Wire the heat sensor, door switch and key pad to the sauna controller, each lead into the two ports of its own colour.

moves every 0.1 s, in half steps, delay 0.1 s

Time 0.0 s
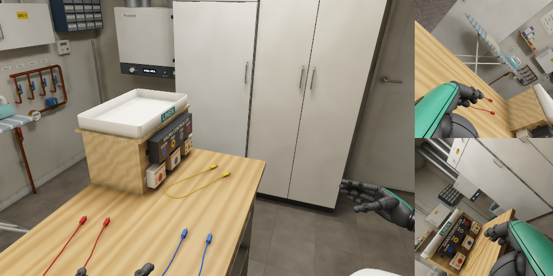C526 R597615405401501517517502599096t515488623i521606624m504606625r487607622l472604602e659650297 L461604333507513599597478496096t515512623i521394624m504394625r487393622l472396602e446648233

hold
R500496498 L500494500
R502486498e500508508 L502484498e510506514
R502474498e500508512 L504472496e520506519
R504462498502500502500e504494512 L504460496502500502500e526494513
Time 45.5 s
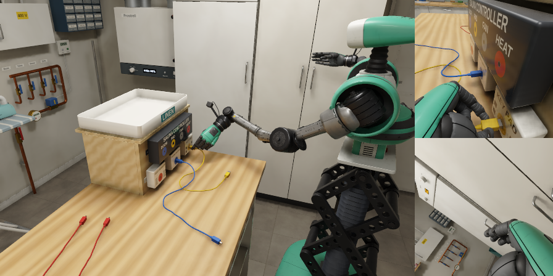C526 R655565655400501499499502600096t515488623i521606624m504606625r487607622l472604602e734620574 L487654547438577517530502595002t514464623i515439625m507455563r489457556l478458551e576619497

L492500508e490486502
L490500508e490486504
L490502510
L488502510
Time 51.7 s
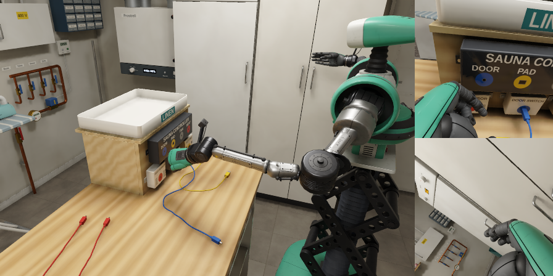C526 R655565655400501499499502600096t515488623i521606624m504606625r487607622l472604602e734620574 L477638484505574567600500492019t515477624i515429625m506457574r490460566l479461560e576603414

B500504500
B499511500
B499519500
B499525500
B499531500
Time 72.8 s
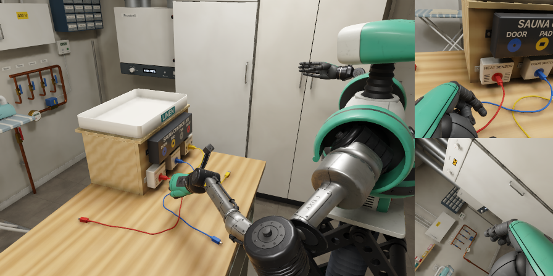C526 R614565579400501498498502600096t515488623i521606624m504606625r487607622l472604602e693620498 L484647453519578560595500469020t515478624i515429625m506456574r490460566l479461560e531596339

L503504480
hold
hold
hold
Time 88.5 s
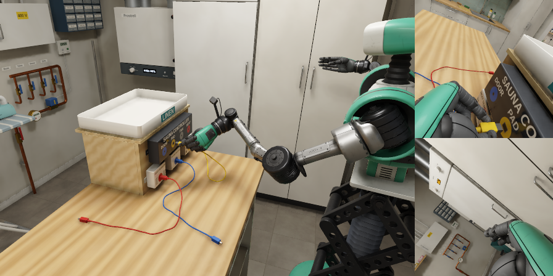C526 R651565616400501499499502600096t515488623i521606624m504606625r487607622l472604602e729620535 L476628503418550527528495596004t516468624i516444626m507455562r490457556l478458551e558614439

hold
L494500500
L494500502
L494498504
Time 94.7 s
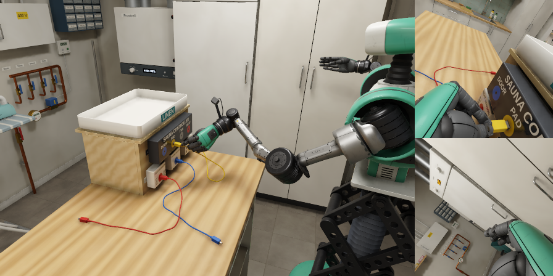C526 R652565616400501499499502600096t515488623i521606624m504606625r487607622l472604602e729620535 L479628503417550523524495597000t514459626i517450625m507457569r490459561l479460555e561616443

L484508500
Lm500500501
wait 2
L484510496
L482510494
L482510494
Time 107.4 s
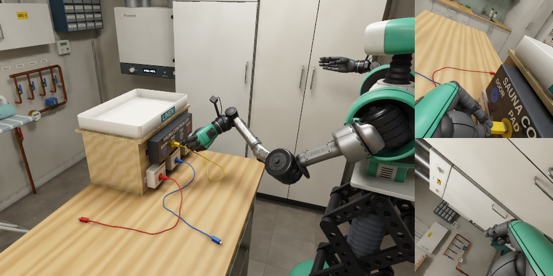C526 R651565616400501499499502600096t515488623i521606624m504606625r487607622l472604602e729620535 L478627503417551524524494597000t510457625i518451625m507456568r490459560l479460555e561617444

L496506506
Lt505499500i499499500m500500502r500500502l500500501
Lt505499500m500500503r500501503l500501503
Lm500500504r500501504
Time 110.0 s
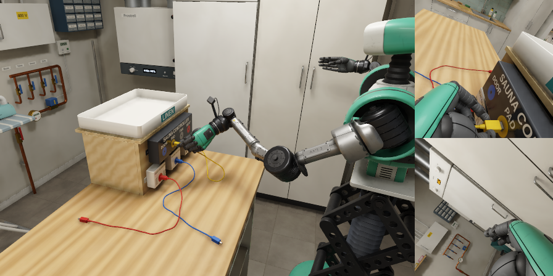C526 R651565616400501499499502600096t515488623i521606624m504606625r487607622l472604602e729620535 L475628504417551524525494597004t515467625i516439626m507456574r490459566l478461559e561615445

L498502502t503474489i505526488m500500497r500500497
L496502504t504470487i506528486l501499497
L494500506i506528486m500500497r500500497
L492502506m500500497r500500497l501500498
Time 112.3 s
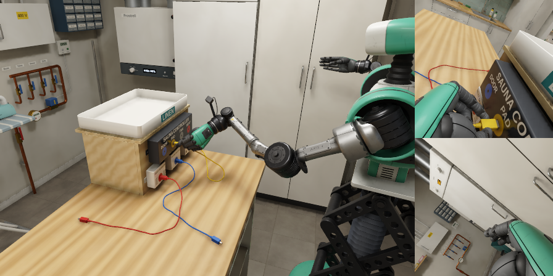C526 R652565616400501499499502600096t515488623i521606624m504606625r487607622l472604602e729620535 L474628505417551523524494597001t512463623i515439625m507455563r490458557l478459552e561613448

L480504509
L478504511
L478504511
L480504511
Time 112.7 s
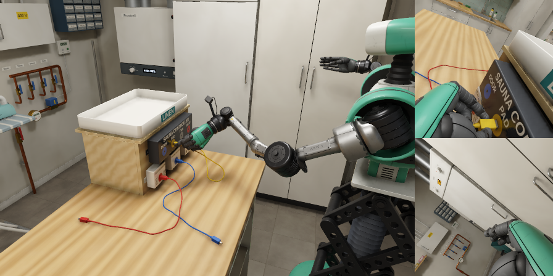C526 R652565616400501499499502600096t515488623i521606624m504606625r487607622l472604602e729620535 L473628506417551523524494597001t511462622i515438625m507455563r490458557l478459552e560613449

hold
L482504510
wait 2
L490504504t507478491i506528488r500499500
L496504500t506490497i503516494m499501504r500500503l501501502
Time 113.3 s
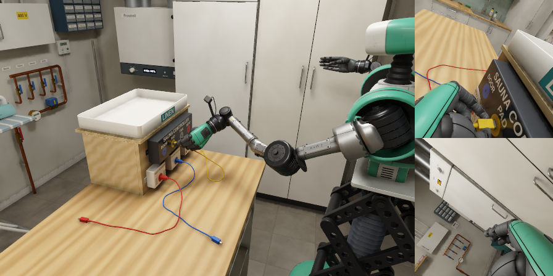C526 R652565616400501499499502600096t515488623i521606624m504606625r487607622l472604602e729620535 L472628506417551523524494597001t511462622i515438625m507455563r490458557l478459552e560613449

L498504498t504505501i500501499m499503506r500501504l501502506
L502504496t504510502i500495500m499501506r500502508l500501504
L510504494t503510502m500500504l500501503
L518502492t502508501i500495500m500500502r500501505l500500502
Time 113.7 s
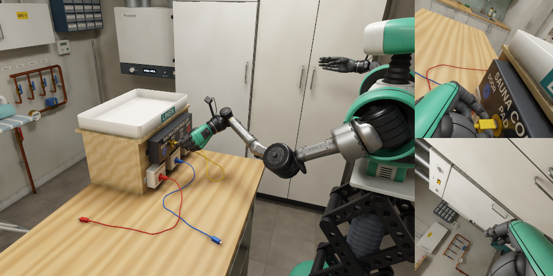C526 R651565616400501499499502600096t515488623i521606624m504606625r487607622l472604602e729620535 L473629505417551524525494597005t514467623i515437625m506457568r490459561l479460556e560614447

L524502491t500503500i499498500m500500502
L524502491t500500499m500500502l500500502
L516502494t500499500i500501500m500500502
Lt500499500i500501500m500500502
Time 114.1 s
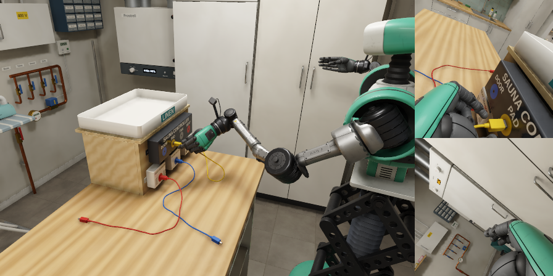C526 R651565616400501499499502600096t515488623i521606624m504606625r487607622l472604602e729620535 L478629503418551524525494597013t515473624i515432625m506457571r490460566l478461558e562617443

Lm500500502l501500501
hold
Lt500498500i500502500m500499502
Lt499496500i500505500
hold
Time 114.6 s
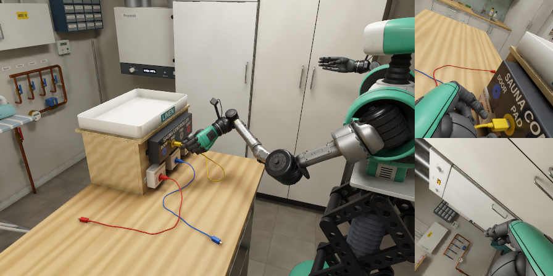C526 R651565616400501499499502600096t515488623i521606624m504606625r487607622l472604602e729620535 L478629503417551524525494597011t515471624i515435625m506457574r490460566l479461559e562617443

Lt499496500i500505500
Lt500496500i500505500
Lt501496500i501505500
Lt501496500i501505500
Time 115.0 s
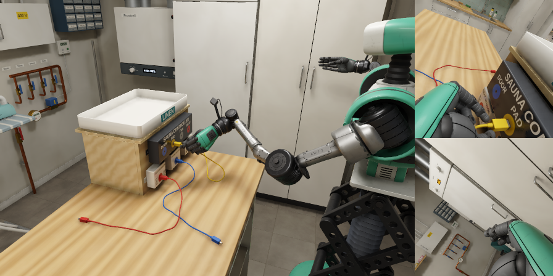C526 R651565616400501499499502600096t515488623i521606624m504606625r487607622l472604602e729620535 L478629503417551524525494597004t515467624i516440626m506456574r490460566l479461559e562617443

Lt500496500i501505500
Lt500496500i501505500
Lt500496500i500504500
Lt500496500i500500499
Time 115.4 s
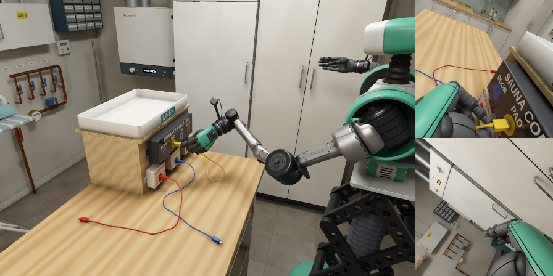C526 R651565616400501499499502600096t515488623i521606624m504606625r487607622l472604602e729620535 L478629503417551524525494597000t515463624i516444626m506456574r490460566l479461559e562617443

L500500500t500493498i501509497m500500499r500500499
Lt501485495i503517494m500500497r500500497l500500498
Lt502480492i504524491
Lt502486495i503517494m500500497r500500497l501500497
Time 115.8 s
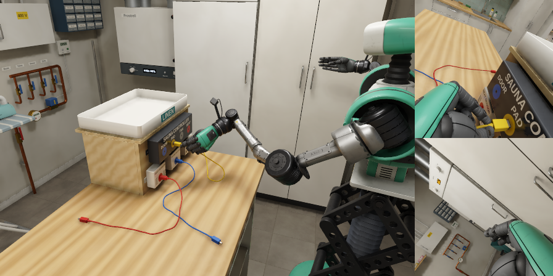C526 R651565616400501499499502600096t515488623i521606624m504606625r487607622l472604602e729620535 L478629503417551524525494597000t515462625i517446626m506456573r490460565l479461558e562617443

Lt502483494i503518493m500500497r500500497
Lt501484494i502516493m500500497r500500497l501499498
Lt500482493i501518492m500500497r500500497l500500498
Lt500480492i500520491m500500497r500500497l500500498
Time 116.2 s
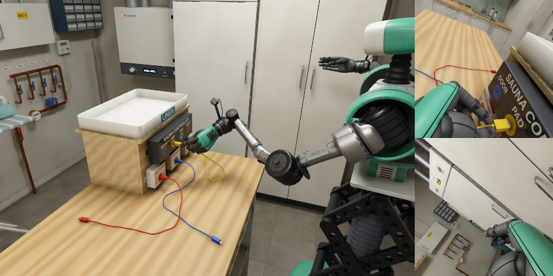C526 R651565616400501499499502600096t515488623i521606624m504606625r487607622l472604602e729620535 L478629503417551524525494597000t516462625i518447626m506456569r490460561l479460555e562617443

L496500500t501486496i502514495m500500497l500500498
L494498500t501484495i501516494m500500497r500499497l500499498
L490498500t501482493i501518492m500500497l500499498
L488500502t501480492i502521491m500500497l500499498
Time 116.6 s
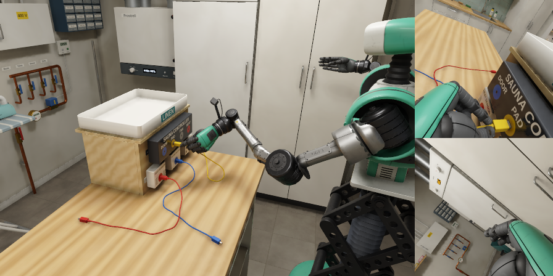C526 R651565616400501499499502600096t515488623i521606624m504606625r487607622l472604602e729620535 L478629503418551524525494597000t516462625i518447626m506456565r490460558l478460553e562617443

L488502502t502478491i503523490m500499498r500499499
L488502504l500499499
Lr500499499
Lr500499499
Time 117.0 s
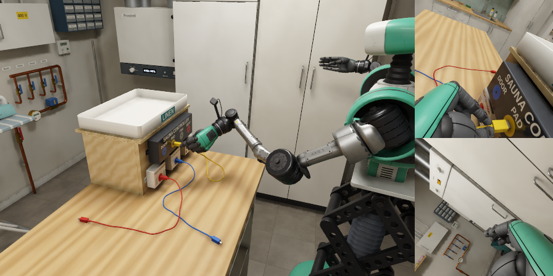C526 R651565616400501499499502600096t515488623i521606624m504606625r487607622l472604602e729620535 L478629503418551524525494597000t515462625i517447626m506455563r490459557l478458551e562617444

L486502502
hold
hold
L486500502
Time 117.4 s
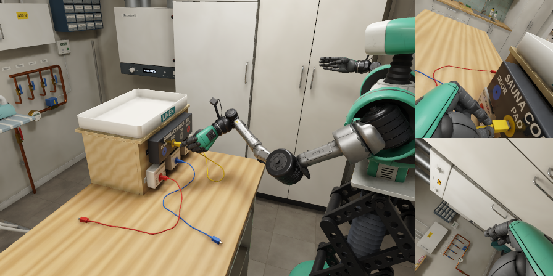C526 R651565616400501499499502600096t515488623i521606624m504606625r487607622l472604602e729620535 L478629503418551524525494597000t515462625i517447626m506455563r490458556l478458551e562617443

L486500500
L484500500
L482502500
L480502501
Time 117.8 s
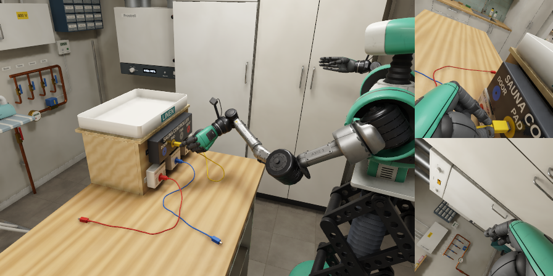C526 R651565616400501499499502600096t515488623i521606624m504606625r487607622l472604602e729620535 L478629502418551524525494597000t514462625i517447626m506455563r490458556l478458551e561617443

hold
L484502506
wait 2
L482504508
L482502510
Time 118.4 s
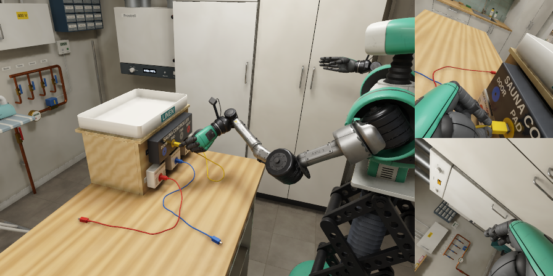C526 R652565616400501499499502600096t515488623i521606624m504606625r487607622l472604602e729620535 L477629502418551524524494597000t512461624i517447626m506455563r490458556l478458551e561617443

L480502511
L478504511
L476504513
L474504515
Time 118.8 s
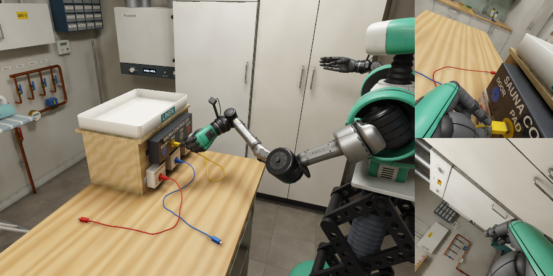C526 R652565616400501499499502600096t515488623i521606624m504606625r487607622l472604602e729620535 L477628502417551523524494597000t511460624i517446626m506455563r490458556l478458551e561616444

hold
L474506513
hold
hold
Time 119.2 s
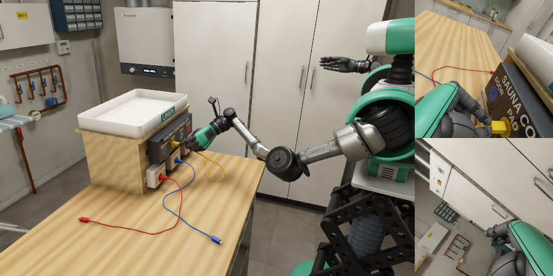C526 R652565616400501499499502600096t515488623i521606624m504606625r487607622l472604602e729620535 L476628503417551523524494597000t511460624i517446626m506455563r490458556l478458551e561616445

L484506506
L490506504e494496494
L496506502
L500504502
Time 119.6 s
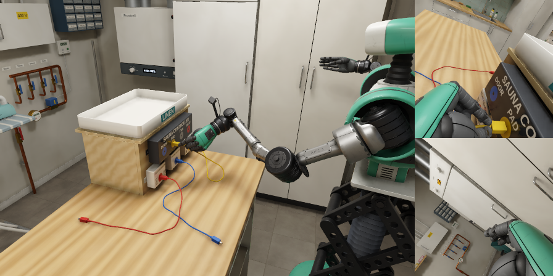C526 R651565616400501499499502600096t515488623i521606624m504606625r487607622l472604602e729620535 L476628503417551524524494597000t512460624i517447626m506455563r490458556l478458551e561616444

L504504500
L506504498
L506502498
L506502500
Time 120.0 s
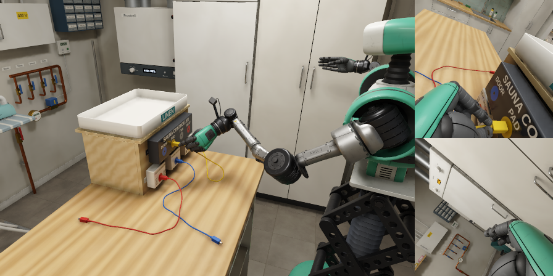C526 R650565616400501499499502600096t515488623i521606624m504606625r487607622l472604602e729620535 L477628503417551524525494597000t513461624i518447626m506455563r490458556l478458551e561616443

hold
hold
L502500500r499499500
L500500500t503488495i501513494m500501502r500500501l500501501
Lt502504499i499495499m500500506r500501506l501502505
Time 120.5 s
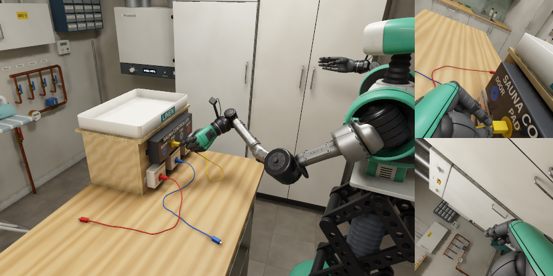C526 R651565616400501499499502600096t515488623i521606624m504606625r487607622l472604602e729620535 L477628503417551524525494597000t513461624i518448626m506455563r490458556l478458551e561616443

L502498498t502515500i497483500m500501510
L516492494t502516500i497481499m500501509r500501504l501502507
L532484489498500498500i498484500m500501504r500502504
L553474475496502492500t500506500i499494500m500500502e515528476
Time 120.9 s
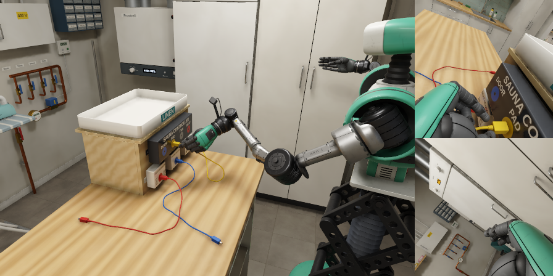C526 R651565616400501499499502600096t515488623i521606624m504606625r487607622l472604602e729620535 L478628502418551524525494597011t515472624i516435626m506456572r490459562l479461556e561617442

L563470460494504486500t500501500r500500502e527542473
L540490435492504482500i500501500r500500502e521536459
L506514418490502482500r500499501e507522442
L478532413490502482500r500500501e500510436
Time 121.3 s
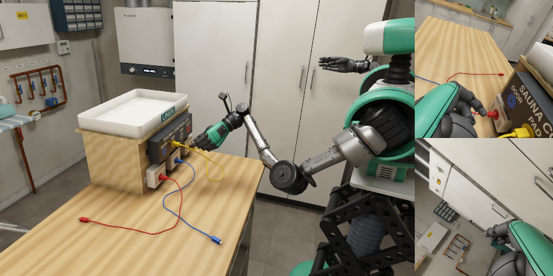C526 R651565616400501499499502600096t515488623i521606624m504606625r487607622l472604602e729620535 L489624494423559524527496596020t515478624i515428626m506457574r490460565l479461559e565624435

L464540417490504482500
L458540421490504482500
L460542425490504482500
L464538431492502484500
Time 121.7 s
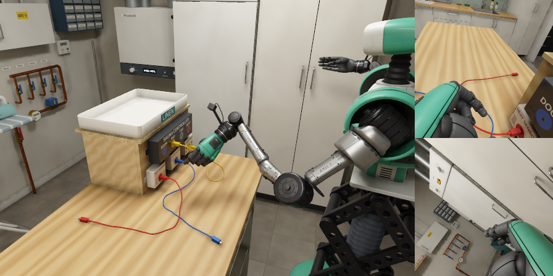C526 R651565616400501499499502600096t515488623i521606624m504606625r487607622l472604602e729620535 L482633474434572521529499596019t515477624i515429625m506457574r490460566l479461559e565625420

L468532441494502488500e497492466
L475524457e497492472
L485516474498500498500
L494506488
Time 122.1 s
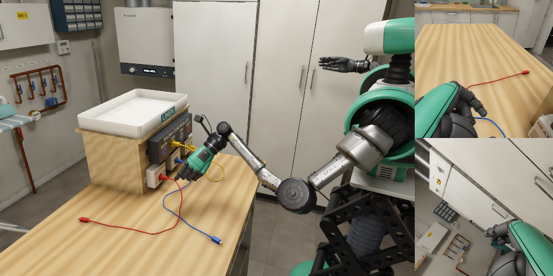C526 R651565616400501499499502600096t515488623i521606624m504606625r487607622l472604602e729620534 L476640463440578519531500595019t515477624i515429625m506457574r490460566l479461559e565624414

hold
hold
hold
L500500500
